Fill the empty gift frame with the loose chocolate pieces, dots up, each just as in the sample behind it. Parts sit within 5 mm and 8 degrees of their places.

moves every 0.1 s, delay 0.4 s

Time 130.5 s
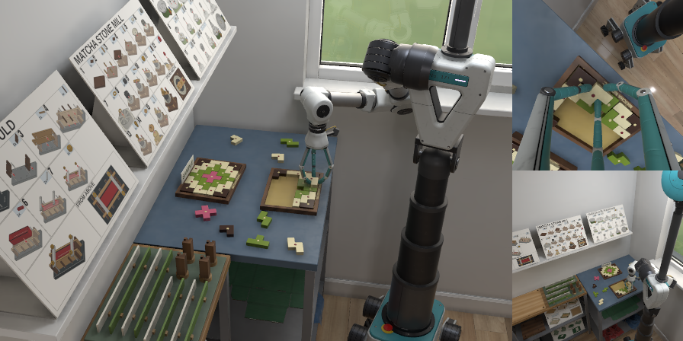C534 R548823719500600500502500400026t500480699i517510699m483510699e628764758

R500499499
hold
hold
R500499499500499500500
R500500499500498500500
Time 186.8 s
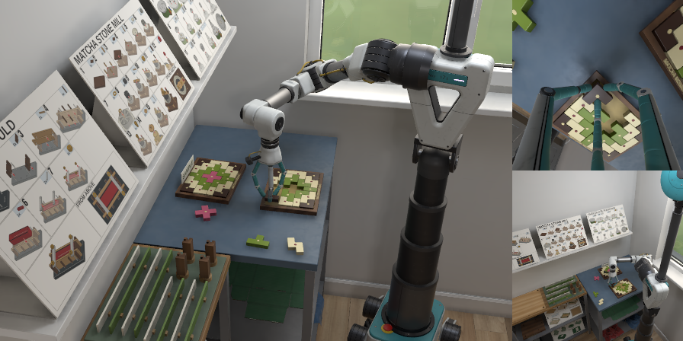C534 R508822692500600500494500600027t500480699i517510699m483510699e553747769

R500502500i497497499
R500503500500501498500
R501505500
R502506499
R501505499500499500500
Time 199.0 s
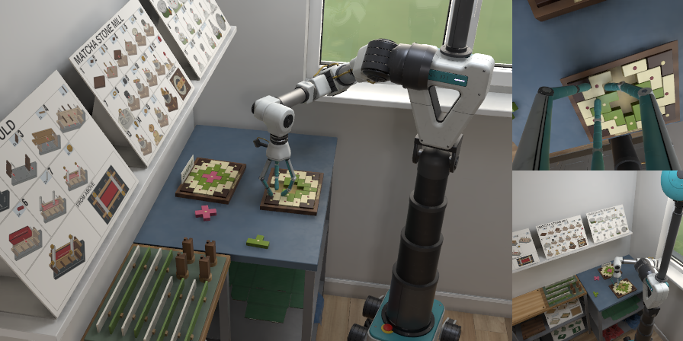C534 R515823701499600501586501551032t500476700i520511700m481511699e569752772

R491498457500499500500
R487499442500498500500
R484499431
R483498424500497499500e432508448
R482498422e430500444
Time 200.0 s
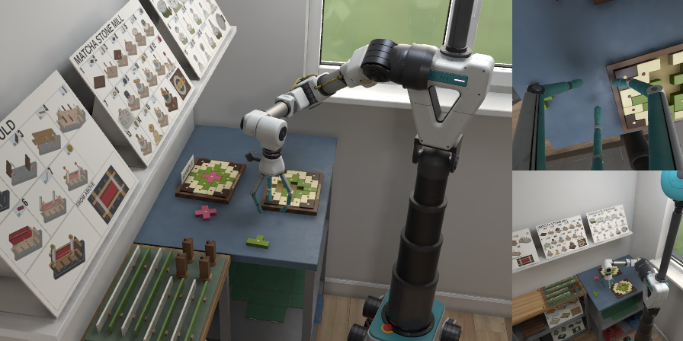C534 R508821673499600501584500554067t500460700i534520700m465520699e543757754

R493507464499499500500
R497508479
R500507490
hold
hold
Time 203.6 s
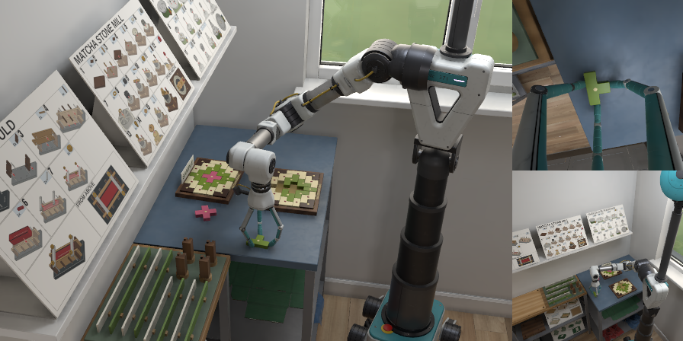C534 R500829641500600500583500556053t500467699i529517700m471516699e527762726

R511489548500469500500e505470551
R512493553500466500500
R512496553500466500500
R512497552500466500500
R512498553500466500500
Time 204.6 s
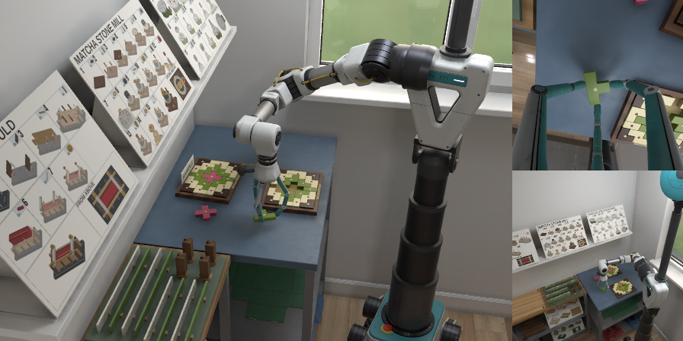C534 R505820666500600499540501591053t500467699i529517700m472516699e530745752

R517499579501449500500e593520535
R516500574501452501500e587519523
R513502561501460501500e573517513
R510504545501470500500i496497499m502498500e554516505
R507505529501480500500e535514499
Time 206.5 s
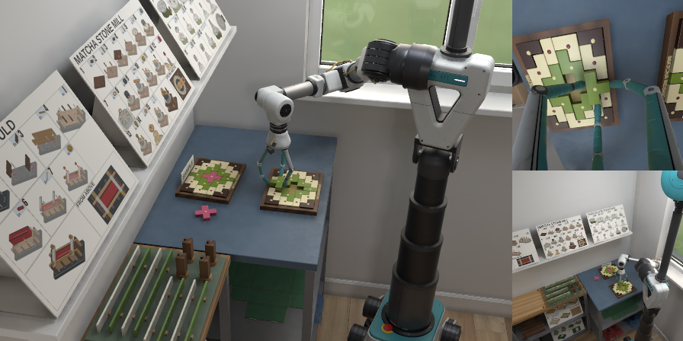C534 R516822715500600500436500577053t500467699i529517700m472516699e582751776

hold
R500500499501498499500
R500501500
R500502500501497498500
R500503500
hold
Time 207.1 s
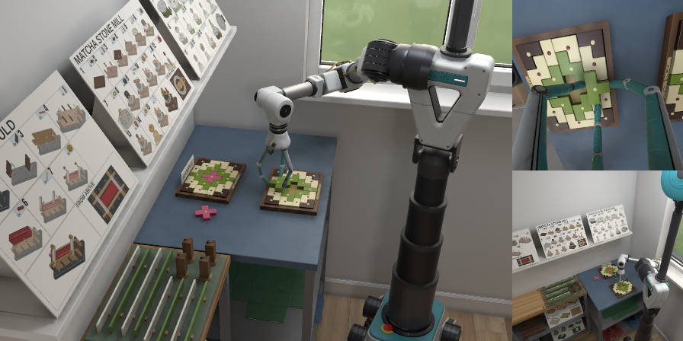C534 R515822715500600500436500577053t500467699i529517700m472516699e581751776

R501502499
R501501499500501500500
R501501500500502500500
hold
hold
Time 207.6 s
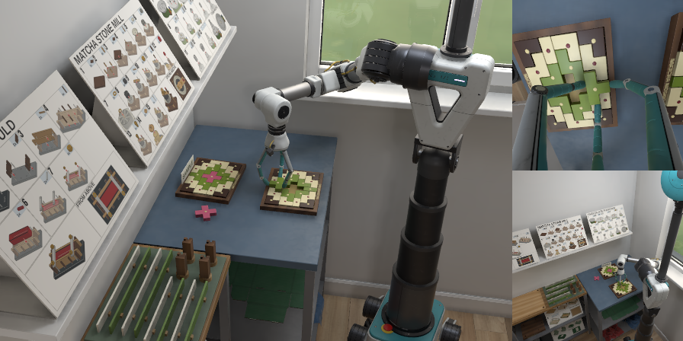C534 R515823715502600501434501575053t500467699i529517700m472516699e580751776

hold
Rt500502499i496498499m502499499
Rt500501500i499499500m501500500
Rt500499500i501500500m499500500
Rt500499500i501501500m499501500
Rt500498500i502501500m498501500
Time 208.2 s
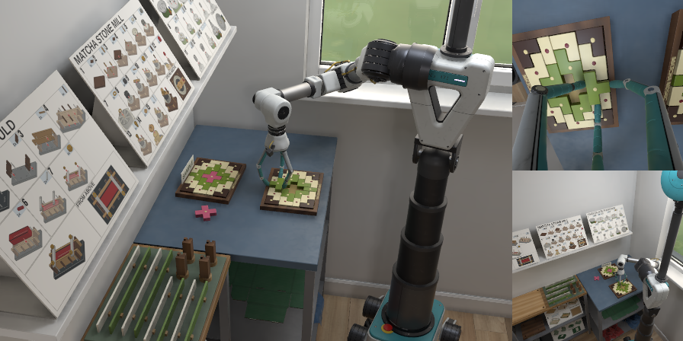C534 R515823716502600501435501576053t500467699i529516700m472516699e580751775

R501498499t500497500i502501500m497502500
R501494499t500494500i505503500m494503500
R500491498
R495491495501502501500
R487493490501505501500
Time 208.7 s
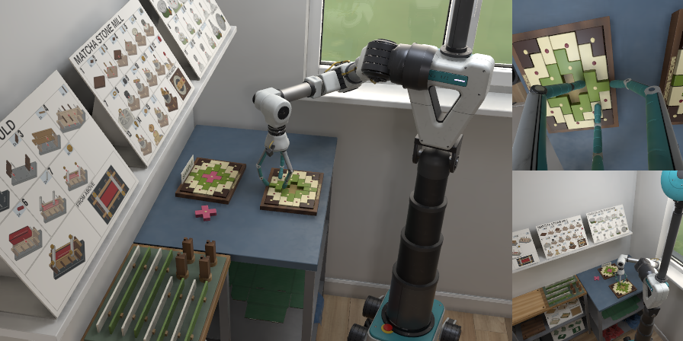C534 R515823716502600501435501576055t500466699i530517700m471517699e580751775

R473496481500511501500e469514483
R458498472500517500500e455520474
R444499462500522500500e441524463
R433499455500526500500e428514460
R427498451500529501500e422504457
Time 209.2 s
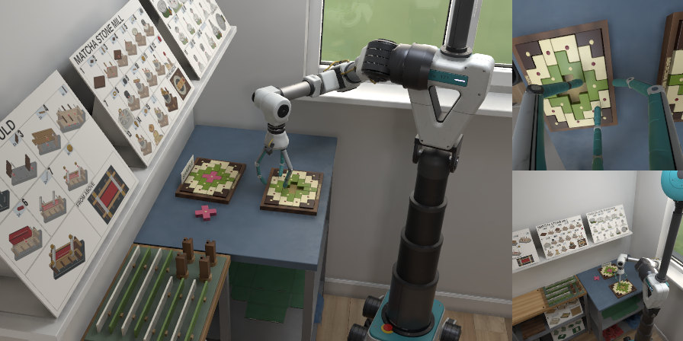C534 R514821715502600501436500577067t500460699i535520700m465520699e578751775

R424498449500530502500
R423498449500530502500
R424498449500530502500
R429498453500528502500e442499441
R437499458500525502500e452499444
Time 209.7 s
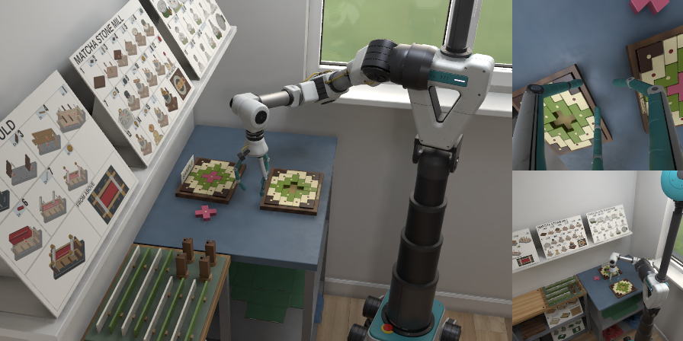C534 R497821704502600500456501590068t500460699i535520700m465520699e557757764

R451503468500520502500
R466506477500514502500
R481508487
R492506494
R498504498500502501500
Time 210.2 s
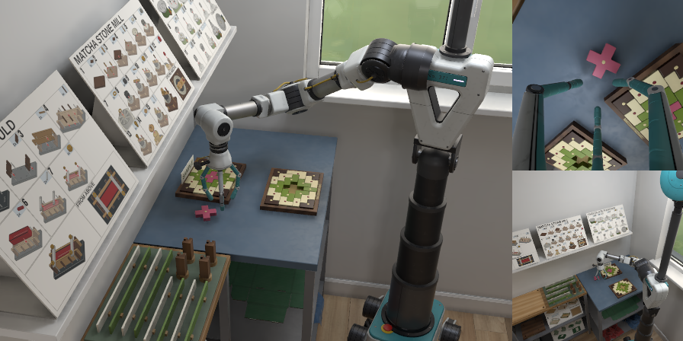C534 R465822684502600500497500600068t500460699i535520700m465520699e532756743

hold
hold
hold
hold
hold
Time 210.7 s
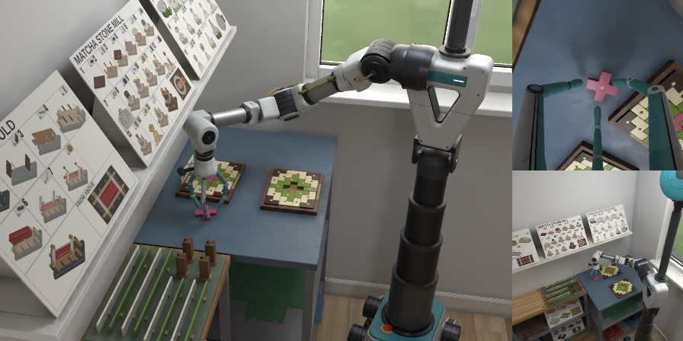C534 R456824678500600500509500600068t500460699i535520700m465520699e526756735

hold
R502498501
R503498502
hold
R502498502
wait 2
R502503501
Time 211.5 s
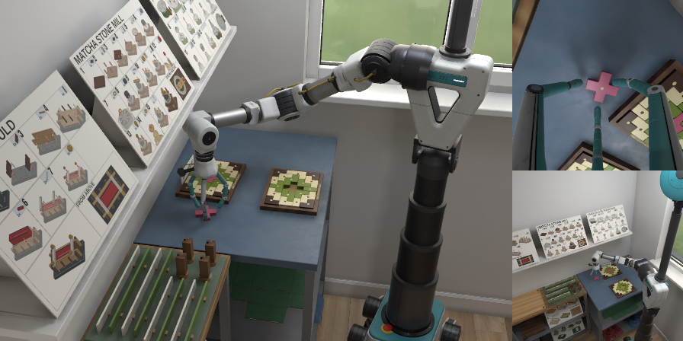C534 R456825678500600501510499600068t500460699i535520700m465520699e526757735

R502507501
R503511501
R502510500
R502507500
R501503500
hold
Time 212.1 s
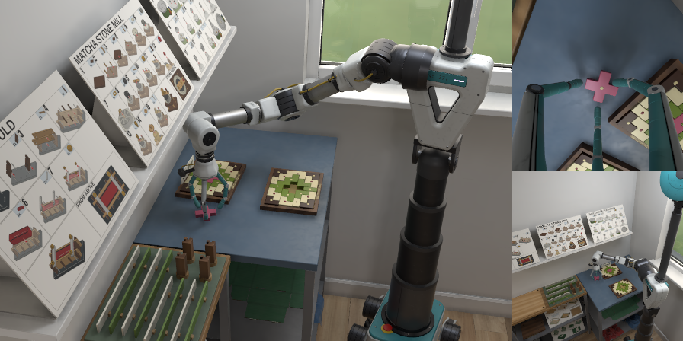C534 R456826678500600501510499600068t500460699i535520700m465520699e526757735

hold
hold
Rt500502500i498498500m502499500
Rt500505500i496497500m504498500
Ri496497500
Rt500505500i495498500m504498500
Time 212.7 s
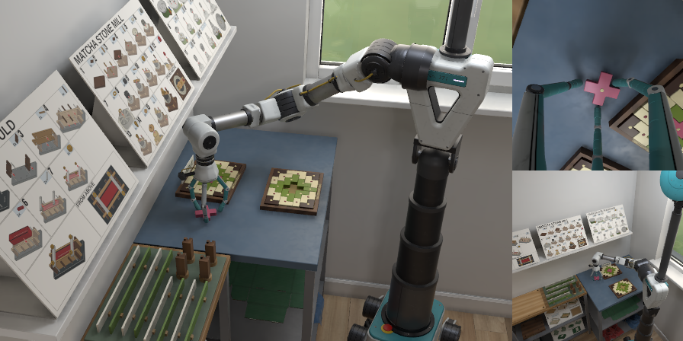C534 R456829678500600501510499600068t500460699i535520700m465520699e527758735

Rt500502500m503498500
Rt500503499i495497499m504497499
R502497500t500504500i495496499m505497500
R502488500
R503478501e498496501
R507473503t500503499m504498499
R515474507500502500500
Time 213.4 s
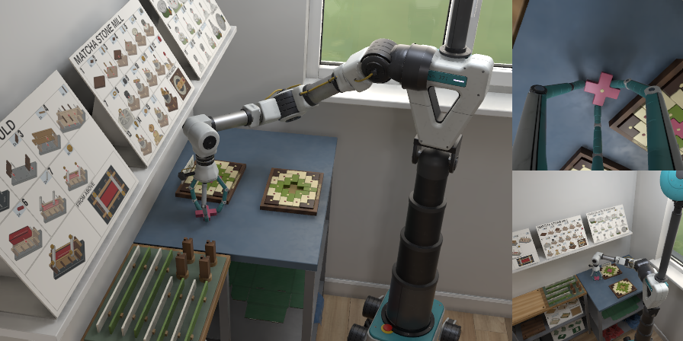C534 R456829678500600500510499600056t500465699i530518700m470517699e527758735

R530481513500504500500e513496525
R545486520500506500500e523496537
R562492526500508500500e536501545
R573495531500510500500e544496553
R580497533500511499500e552498553
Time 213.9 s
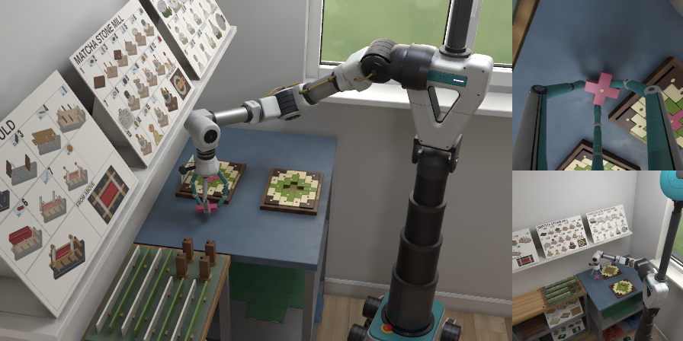C534 R458823679500600500510500599055t500466699i530517700m471517700e527757736

R582497535500511499500e559500549
R583498535500511499500
R582498536500511499500
R582498535500511499500
R581498535500511499500e579498532
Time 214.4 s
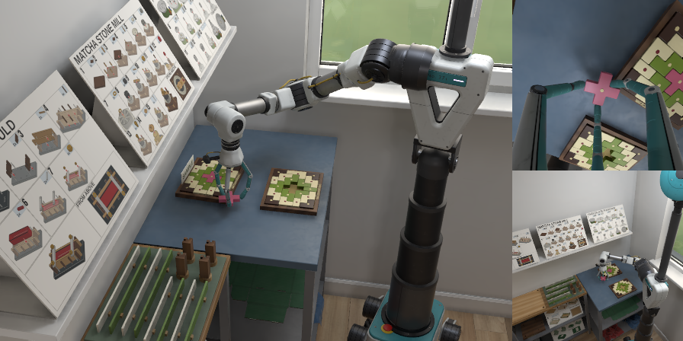C534 R479820688499600500520500598055t500466699i530517700m471517700e541756753

R576499532501511499500e578497526
R568500529501510499500e577500517
R553502522501507499500e564501509
R538504515501505499500
R523505508
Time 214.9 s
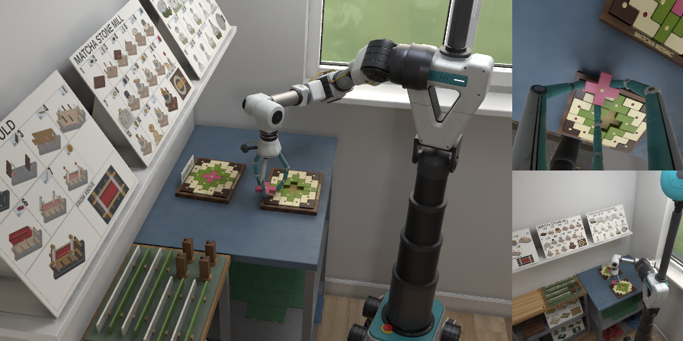C534 R507820699499600499533501595055t500466699i530517700m471517700e569757769

R511504503
R504503501
hold
R501500499
hold
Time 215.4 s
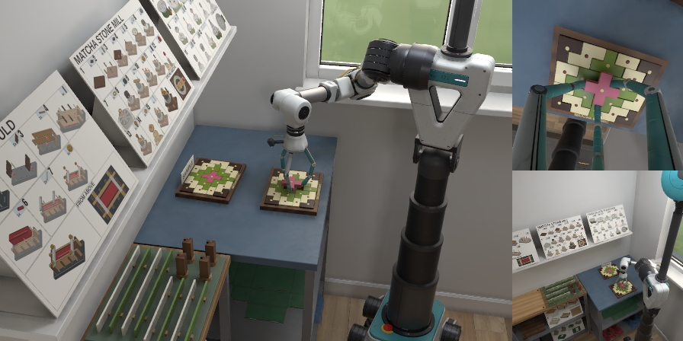C534 R530821709500600500543500590055t500466699i530517700m471517700e592757773

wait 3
R500499497
hold
hold
R500499498
hold
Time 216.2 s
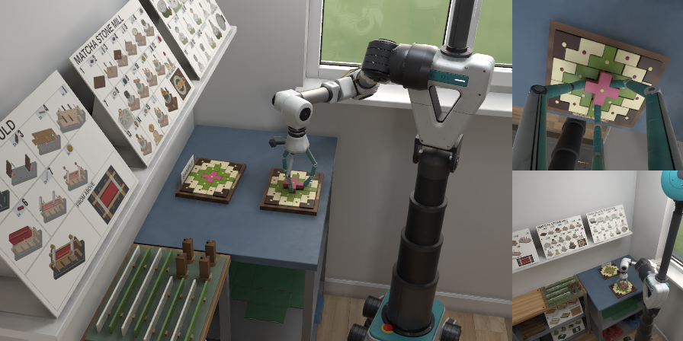C534 R531822709500600500543500590055t500466699i530517700m471517700e593757773

hold
R500500498
R501501499
R501502499
R501503499
hold
R501502499
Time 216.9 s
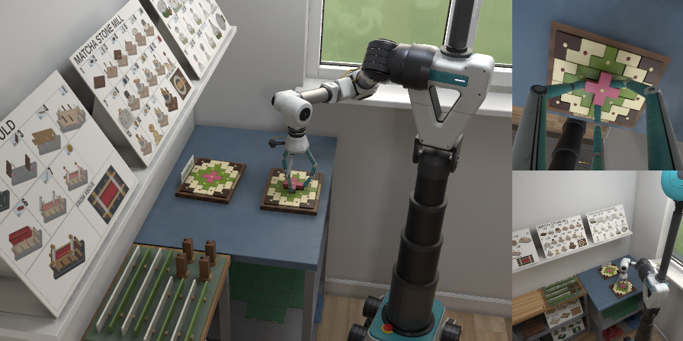C534 R531822709500600500543500590055t500466699i530517700m471517700e593757772

R500501498
hold
hold
hold
R501499499
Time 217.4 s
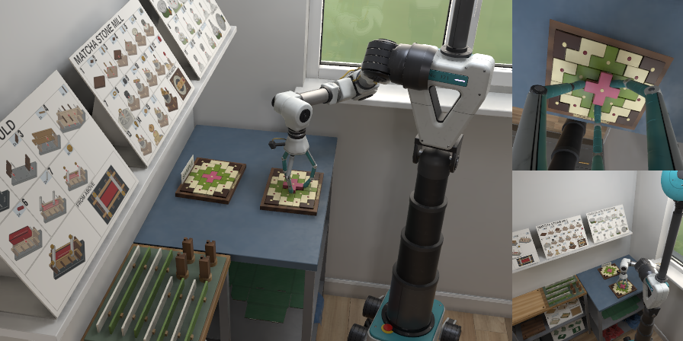C534 R531823709500600500543500590055t500466699i530517700m471517700e593757772

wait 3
Rt500502500i497497499m503499499
R501499499500501500500t500501500i499499500m501500500
Rt500499500i500501500m499500500
Rt500499500i501501500m499501500
Rt500498500i502501500m498501500
R500497499t500497500i502501500m498501500
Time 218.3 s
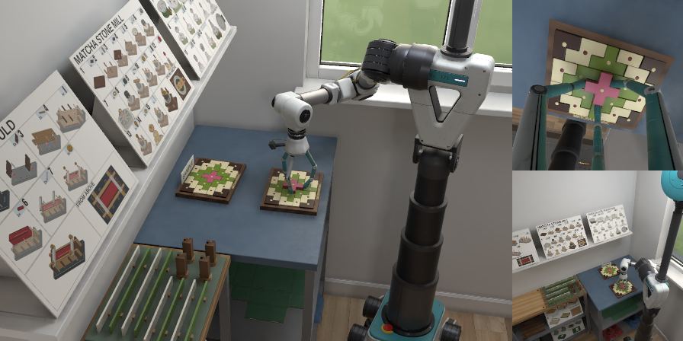C534 R531823709500600500543500590055t500466699i530517700m471517700e593757772

R500485499t500494500i505503500m494503500
R500471499t500489500i509506500m490505500
R501458504t500486500i513508500m487508500
R503454511t500486500i513507500m487508500e496486510
R505460525i508505500m492505500e510481513
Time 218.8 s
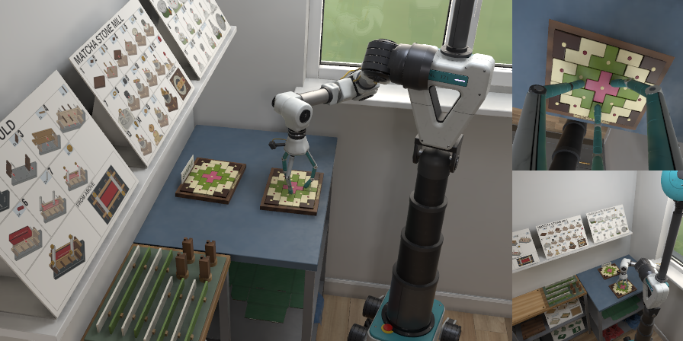C534 R531823709500600500544500590060t500463699i532518700m469518700e593757772

R507470538e526477515
R508482551e541473515
R509490561e554480508
R509496567e559486501
R510498569e557496492
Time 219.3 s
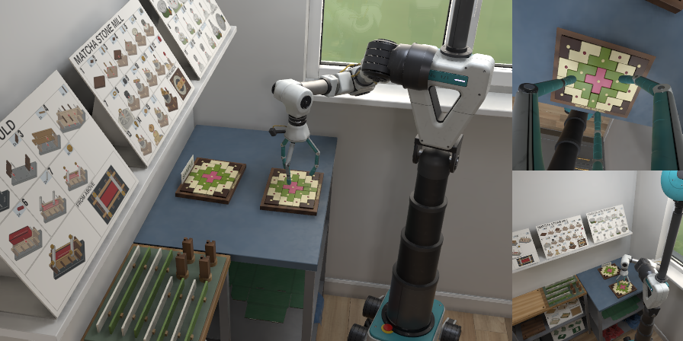C534 R531810712500600500544500590098t500444699i548527700m452528700e592753775

R510499566e549501488
R509499559e538500490
R507499545
R505499532
R503499518
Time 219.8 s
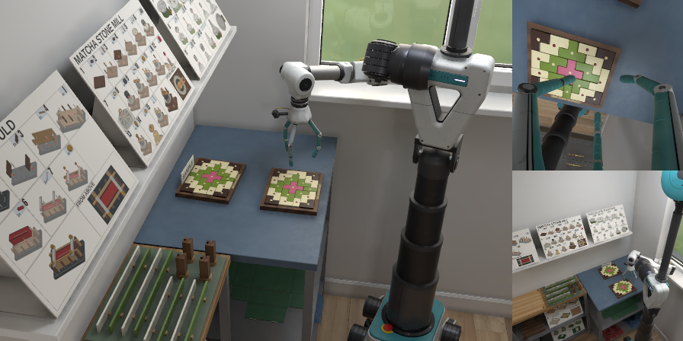C534 R534806734500600500544500590099t500444699i548528700m452528700e611746777

hold
hold
hold
hold
hold
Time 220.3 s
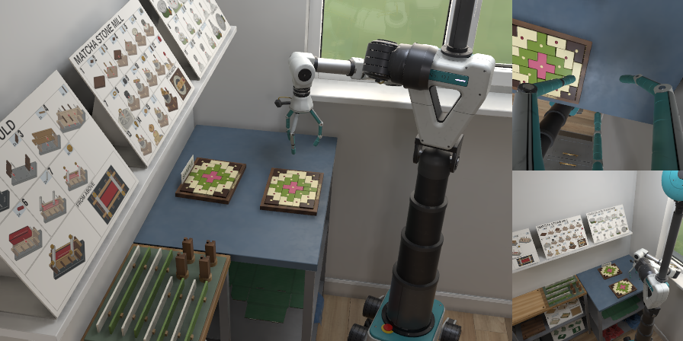C534 R537806751500600500544500590099t500444699i548528700m452528700e623745775

hold
hold
hold
hold
hold
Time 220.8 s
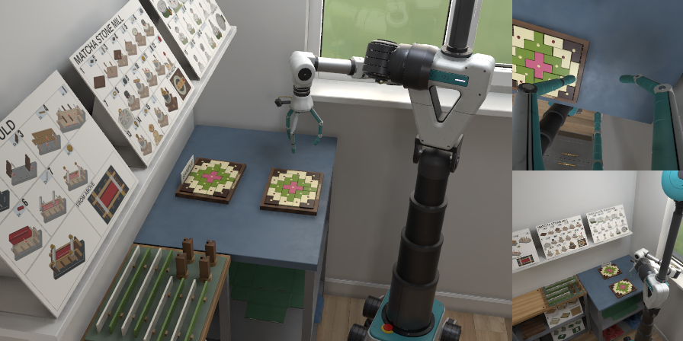C534 R537806752500600500544500590099t500444699i548528700m452528700e623745775

hold
hold
hold
hold
hold
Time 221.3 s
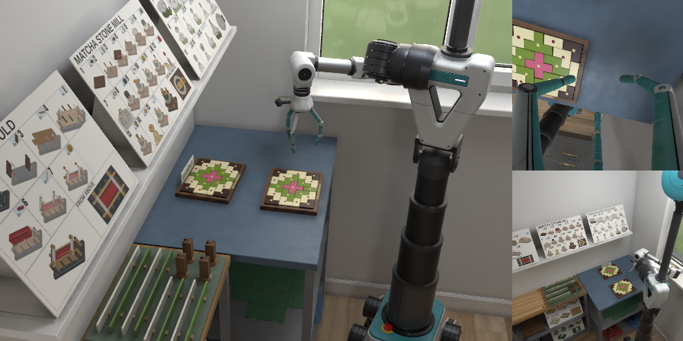C534 R537806752500600500544500590099t500444699i548528700m452528700e623745775

done
